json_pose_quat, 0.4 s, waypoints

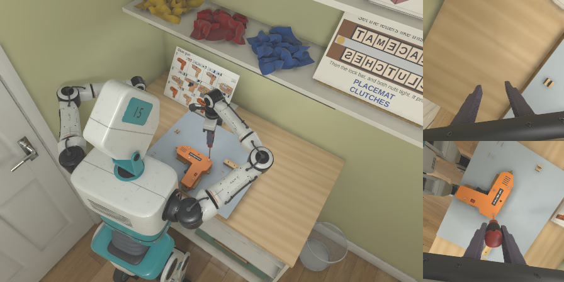R 460 -131 234, -1 1 -100, 98 19 0, 33. L 515 270 92, 0 0 -100, 53 -85 0, 55. Base. Camera -336 -453 1342, 56 22 -79, 42 -91 4
{"right": {"position": [0.460, -0.131, 0.234], "rotation": [0.004, -0.637, -0.771, 0.000], "gripper": 0.033}, "left": {"position": [0.515, 0.270, 0.092], "rotation": [0.000, 0.961, 0.278, 0.001], "gripper": 0.055}, "base": [0.000, 0.000, 0.000]}

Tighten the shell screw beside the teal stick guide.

{"right": {"position": [0.461, -0.131, 0.235], "rotation": [0.003, -0.247, -0.969, 0.002], "gripper": 0.022}}
